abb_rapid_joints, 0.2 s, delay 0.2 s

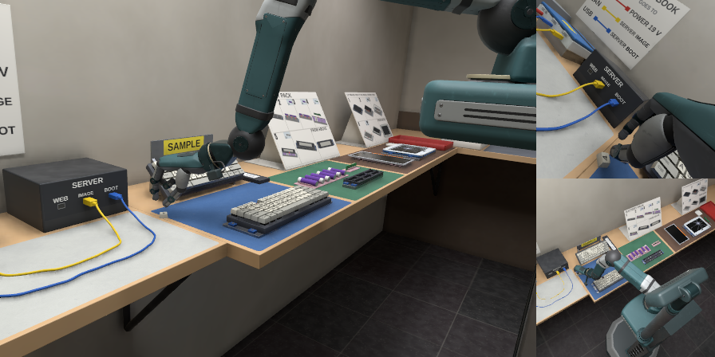R joints -21 68 98 -48 -1, 650 237 865, 39 13 -91, 85 33 41, 3, tips 15 33 125, 15 60 126, 7 43 74. Torso joints 770. Camera -23 775 1138, 56 -79 -25, -80 -59 6
MoveAbsJ [-20.6,68.2,98.3,-47.6,-0.9], vmax, fine, tool0;
g_MoveTo 3.4;
Set_thumb [15.2,33.2,124.6];
Set_index [15.5,60.1,125.7];
Set_middle [6.6,43.1,74.0];
Set_torso [770.1];

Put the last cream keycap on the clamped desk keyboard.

MoveAbsJ [-21.9,64.3,95.1,-28.1,-21.1], vmax, fine, tool0;
g_MoveTo 15.2;
Set_thumb [15.3,25.2,124.7];
Set_index [15.7,68.0,125.8];
Set_middle [6.6,43.0,74.0];
